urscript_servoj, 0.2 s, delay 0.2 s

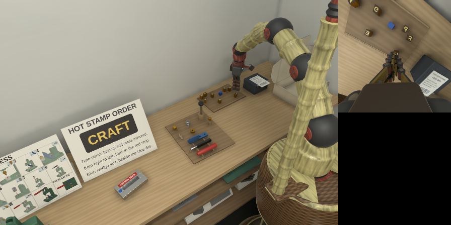R joints 8 44 22 66 0 48 -52, 743 -97 87, 0 0 -100, 70 -72 0, 0. Torso joints 289. Base. Camera -419 681 1113, 72 -20 -66, -34 -94 -9
servoj([0.1364, 0.7692, 0.3853, 1.1447, 0.0005, 0.8373, -0.9094])
rq_move(255)
set_torso([0.289])
set_base([0.000, 0.000, 0.0000])

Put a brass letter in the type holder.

servoj([0.1382, 0.8137, 0.3810, 1.1105, 0.0002, 0.8322, -0.8673])
rq_move(195)
set_base([0.000, 0.000, 0.0001])
